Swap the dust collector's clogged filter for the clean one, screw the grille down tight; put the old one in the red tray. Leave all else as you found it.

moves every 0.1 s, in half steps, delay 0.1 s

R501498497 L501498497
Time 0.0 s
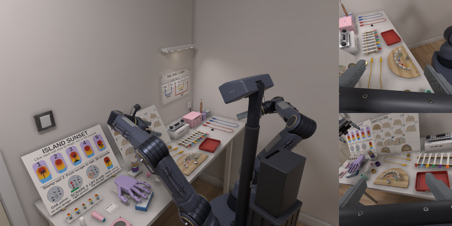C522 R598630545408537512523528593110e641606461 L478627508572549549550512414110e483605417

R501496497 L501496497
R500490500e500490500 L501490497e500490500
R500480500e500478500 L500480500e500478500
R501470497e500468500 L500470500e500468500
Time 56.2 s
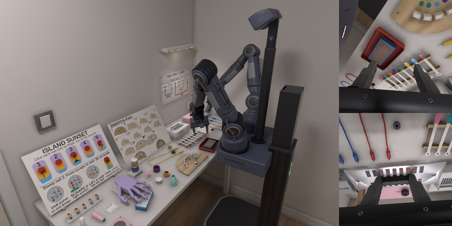C522 R572660651471593522440500420049e638546623 L544663558517593532402519496069e539550490

L412500410488428479500
R502498499 L413500403488428479500
L416500399488428479500
L420502400488430479500
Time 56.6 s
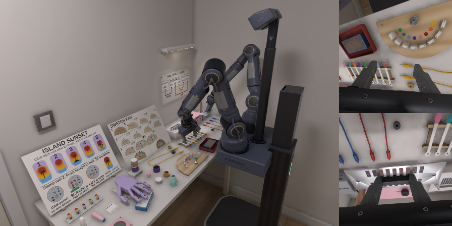C522 R572660652471593522440500420049e638546623 L525663538515593533423532445069e548548481

L424502398488430479500
L427502395488432479500
L430500391488434479500
L433500390489434481500
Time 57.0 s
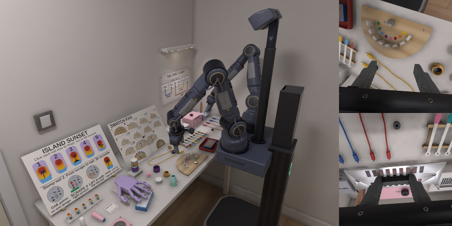C522 R572660652471593522440500420049e638546623 L509663515514593533467536412069e549548479

L439502392490436483500
L441500391491436480500
L440500389491436480500e469528474
L441500391492438482500
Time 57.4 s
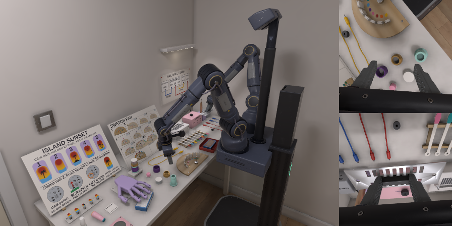C522 R572660651471593522440500420049e638546623 L495663491512594533518531407069e544552475

L441500386492436482500
L440500389491436480500
L440500389493436479500
L441500391494436481500
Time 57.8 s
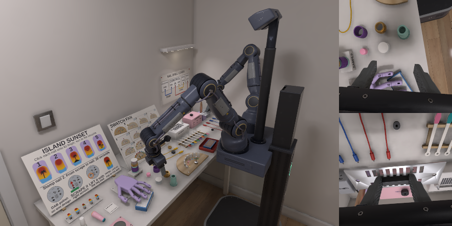C522 R572660651471593522440500420049e638546623 L481663466510594533564519426069e535560470

L441502391494436481500
L442512394494438481500
L450526408494446485500
L464550435496462491500
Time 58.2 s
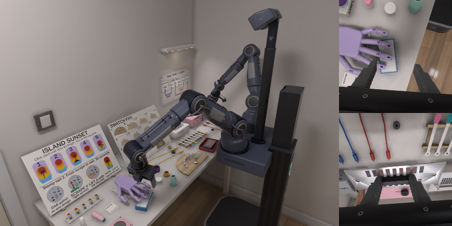C522 R572660651471593522440500420049e638546623 L469665443509594534593504463069e524575463

L479570463498478495500
L493564484
L498542496498498501500
L503518501
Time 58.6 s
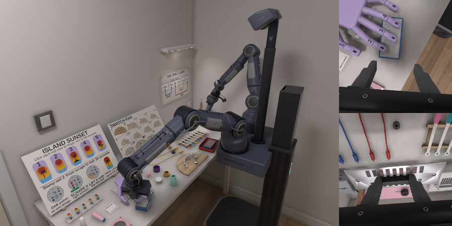C522 R572660651471593522440500420049e638546623 L464678435508594534597500477069e518591458

hold
hold
hold
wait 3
L503496503
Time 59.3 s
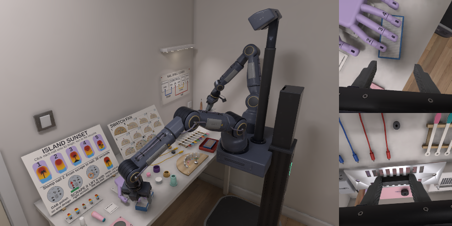C522 R572660651471593522440500420049e638546623 L465680435508594533597500477069e517592458

hold
hold
hold
L496510506498500501500
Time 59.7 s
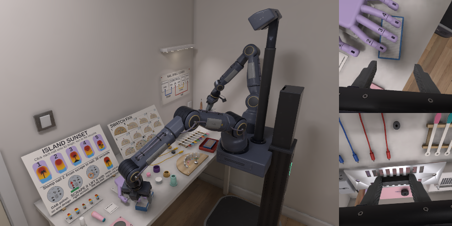C522 R572660651471593522440500420049e638546623 L465680436508594533597500477069e517591458

L492524512
L488538518496502502500
L488544518495502502500
L496540515
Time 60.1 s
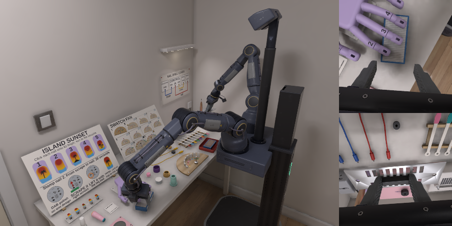C522 R572660651471593522440500420049e638546623 L462686439508595531597500476069e515594459

L501536513
L503530512
L504524509
L502510505
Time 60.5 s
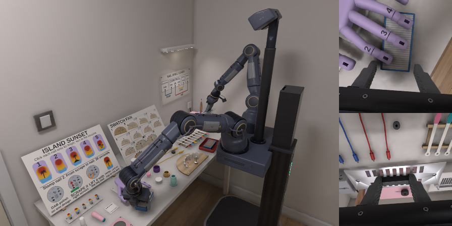C522 R572660651471593522440500420049e638546623 L462694441507595530597500476069e514597460

L503502501500500500478
hold
hold
hold
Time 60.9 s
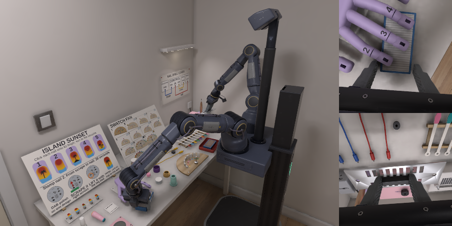C522 R572660651471593522440500420049e638546623 L462695441507595530597500476059e513598460

hold
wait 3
L506494493500506500500
L512492482500512500500
L516494473500520500500
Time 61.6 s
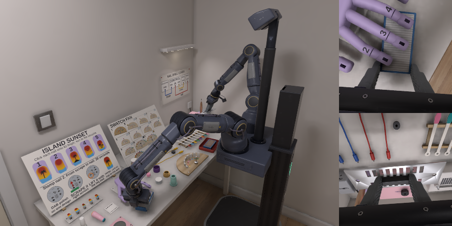C522 R572660651471593522440500420049e638546623 L462695441508595530597500475055e513598460

L522496471500528500500
L529498467500536500500
L534496468500538500500
L532488473500532500500
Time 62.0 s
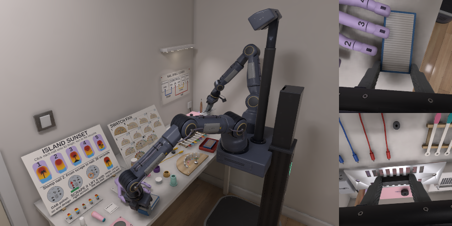C522 R572660651471593522440500420049e638546623 L467695434514595528589500455055e514600458

L526474480500522500500
L518450487500512500500
L509428496
L503408503
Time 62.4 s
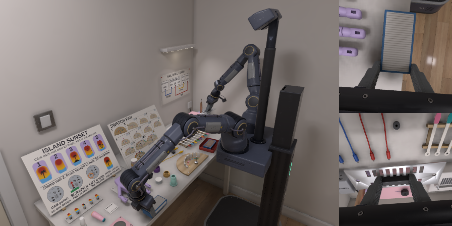C522 R572660651471593522440500420049e638546623 L472689430519595525580500440055e516596457

L506396513500500500500
L510404542e528422525
L516426576
L518456604501500502500
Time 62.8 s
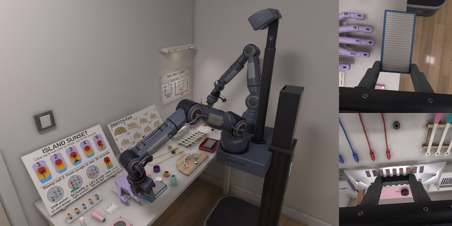C522 R572660651471593522440500420049e638546623 L473669434518595525580500440055e521582461

L520482620
L524496623501500502500
L523498625
L522498624501500502500
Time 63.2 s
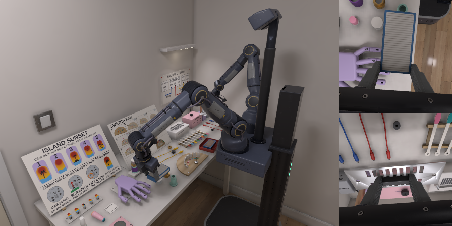C522 R572660651471593522440500420049e638546623 L476663458517595524580501440055e527566471

L523498625501500502500
L524496623501500502500
L523496625501500502500
L522498624501500502500
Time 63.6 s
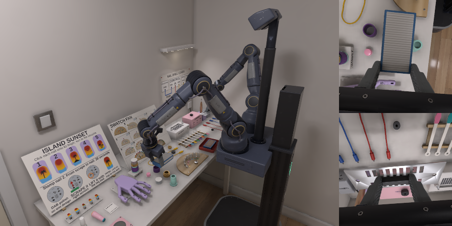C522 R572660651471593522440500420049e638546623 L481663486516596524580502440055e532558479

L521498626501500502500
L521498622501500502500
L522498624502500504500e496496526
L522498624
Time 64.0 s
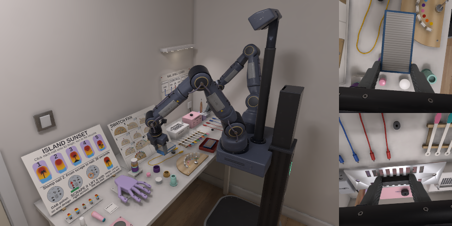C522 R572660651471593522440500420049e638546623 L485663513514596524580503440055e533554486

L522498619501500502500
L523498625501500502500
L523498625
L523498625502500504500
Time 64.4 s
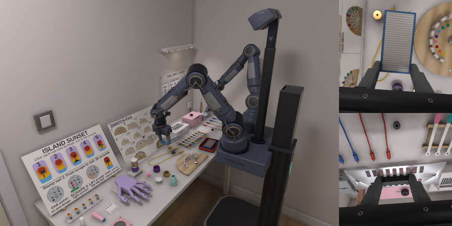C522 R572660651471593522440500420049e638546623 L489663540513596524580505440055e531554494

L522498624
L521498622
L521498622501500502500
L522498624
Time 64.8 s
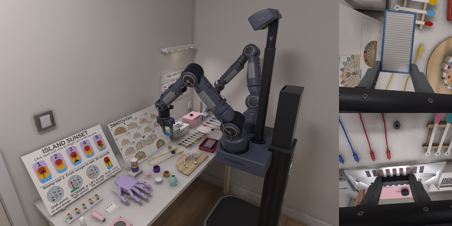C522 R572660652471593522440500420049e638546623 L494663568511596525580506440055e527556509

L520498620502500504500e490522577
L520498620e496526579
L521498622502500504500e501530585
L521498622e506536587
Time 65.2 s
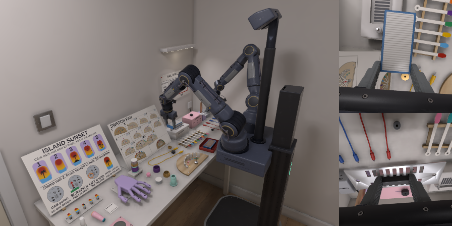C522 R572660652471593522440500420049e638546623 L498663595510596525580507440055e525561526

L520502614501500502500e509538584
L515522579501500502500e502540565
L509542544
L503544516
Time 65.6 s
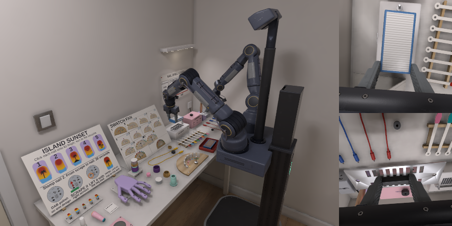C522 R572660652471593522440500420049e638546623 L502666619508597524580508440055e526569544

L501534502
L500518496
hold
hold
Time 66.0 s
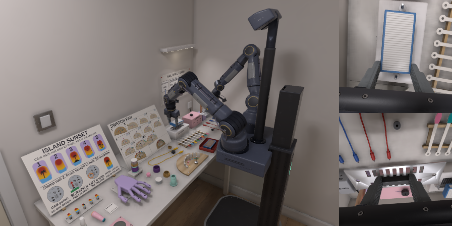C522 R572660652471593522440500420049e638546623 L502673622508597525580509440055e525574547

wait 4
L500498496
hold
hold
hold
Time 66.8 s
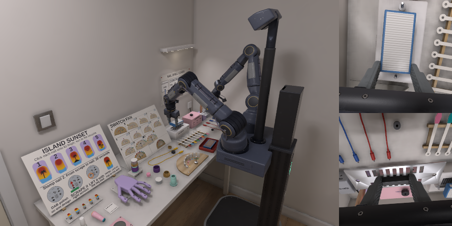C522 R572660652471593522440500420049e638546623 L502673621508597525580509440055e525574547

L501506497501500502500
L501516497
L502518499
L501516497
L501514497
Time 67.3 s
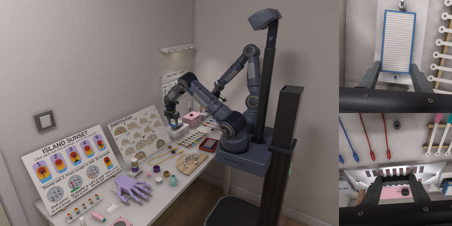C522 R572660652471593522440500420049e638546623 L502676621508597525580509440055e525575548

L501512497
L506506499
L509502500
L506502499498500496500
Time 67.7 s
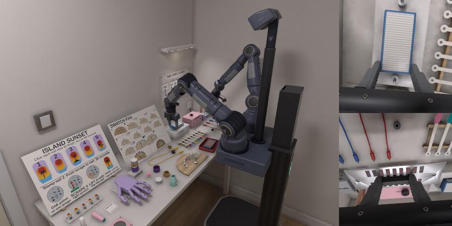C522 R572660652471593522440500420049e638546623 L503679621508597525580509440055e524576549

L503504497499500492500
L499508498501500488500
L499510498501500488500
L499512498500500491500
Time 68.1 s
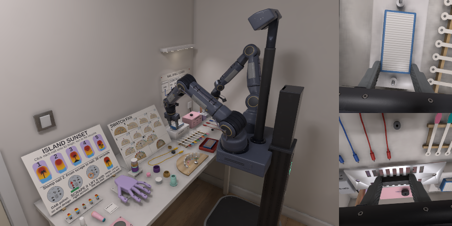C522 R572660652471593522440500420049e638546623 L503680622512596524580505440055e522578549

L498510496501500493500
L499508498
L497504499501500497500
hold
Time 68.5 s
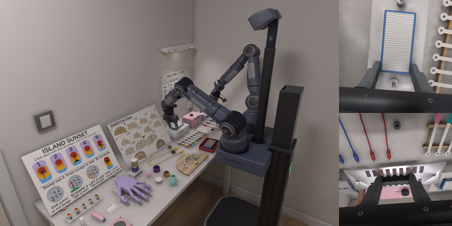C522 R572660652471593522440500420049e638546623 L503683622518595525580501440055e520582548

hold
hold
L501502497498500501511
hold
hold
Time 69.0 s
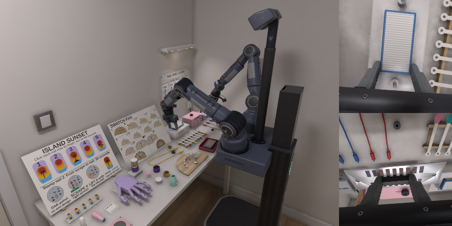C522 R572660652471593522440500420049e638546623 L502683622519595525580500440055e519582548

hold
hold
hold
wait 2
R486500493 L501486497
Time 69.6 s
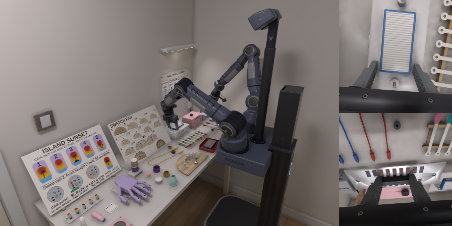C522 R572660652471593522440500420049e638546623 L502683621518595525580500440066e519582549

R468502488 L502472495501504502478
R443506479 L499456474501518506500
R417508471 L501450447501538513500
R396510463 L497466414501562522500
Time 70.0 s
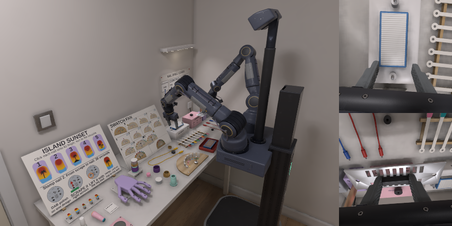C522 R563662649471593522439500420049e632547624 L502676618517596523574503432053e520578546

R388512460 L498490392501580526500e491462430
R383514458 L498498383498590525500
R383512458 L497500379495592524500
R383512458 L498500378495594522500
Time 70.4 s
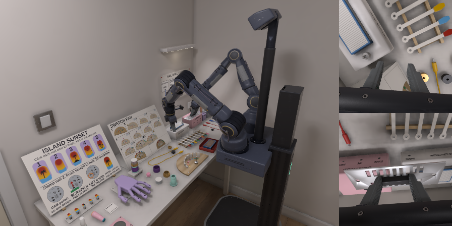C522 R538665640472593522439500420049e611552624 L502674595510598514520512403044e520569531

R386514461e415548492 L499500380493592518500
R397518465e422550493 L498506383489590516500
R413520471 L498518392489584514500
R448524482 L500542421491562509500
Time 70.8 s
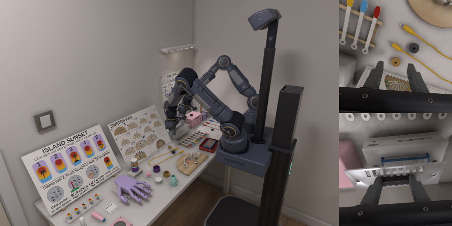C522 R514669632472593522439500420049e592562622 L501675569503600504452505412044e521562515

R482526493 L501562453494536505500
R499518503 L502558479496518502500
L502536495
R504498500 L502516499
